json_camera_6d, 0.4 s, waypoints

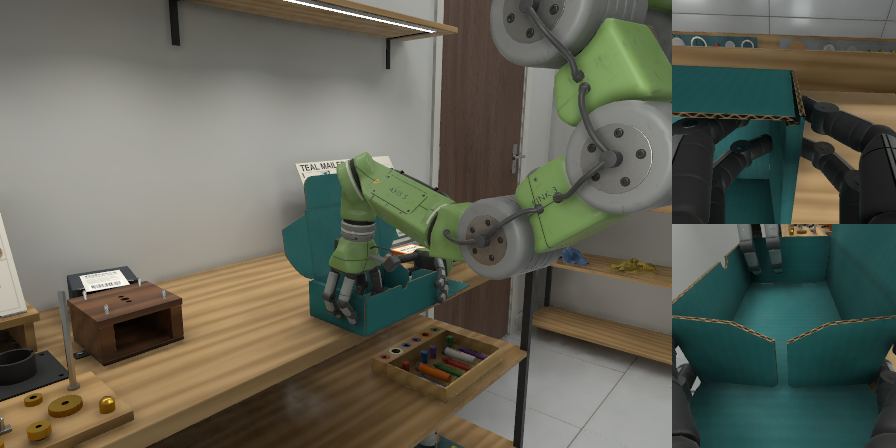R 154 132 1067, -65 39 -65, -74 -13 66, 126, tips 19 -82 142, 18 83 141, -18 81 142, -18 -82 141. L 29 166 895, -6 96 26, -69 15 -70, 13, tips 18 14 143, 18 -15 143, -18 -15 144, -18 13 143. Base. Camera 377, -1 -98 -20
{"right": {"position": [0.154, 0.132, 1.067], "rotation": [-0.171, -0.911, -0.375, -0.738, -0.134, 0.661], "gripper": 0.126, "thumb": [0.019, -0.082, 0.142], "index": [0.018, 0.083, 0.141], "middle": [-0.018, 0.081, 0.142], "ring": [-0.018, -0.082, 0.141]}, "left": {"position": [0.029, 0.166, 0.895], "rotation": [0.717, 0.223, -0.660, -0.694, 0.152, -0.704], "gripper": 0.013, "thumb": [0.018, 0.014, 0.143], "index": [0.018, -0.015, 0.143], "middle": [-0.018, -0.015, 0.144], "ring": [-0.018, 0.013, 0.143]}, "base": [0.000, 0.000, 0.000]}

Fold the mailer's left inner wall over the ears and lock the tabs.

{"right": {"position": [0.153, 0.132, 1.067], "rotation": [-0.173, -0.911, -0.375, -0.738, -0.132, 0.661], "gripper": 0.126, "thumb": [0.019, -0.081, 0.142], "index": [0.018, 0.083, 0.141], "middle": [-0.018, 0.081, 0.141], "ring": [-0.018, -0.083, 0.141]}, "left": {"position": [0.029, 0.173, 0.893], "rotation": [0.717, 0.219, -0.662, -0.695, 0.153, -0.702], "gripper": 0.000, "thumb": [0.018, -0.002, 0.137], "index": [0.018, 0.009, 0.134], "middle": [-0.018, 0.011, 0.133], "ring": [-0.018, -0.011, 0.132]}, "base": [0.000, 0.000, 0.000]}
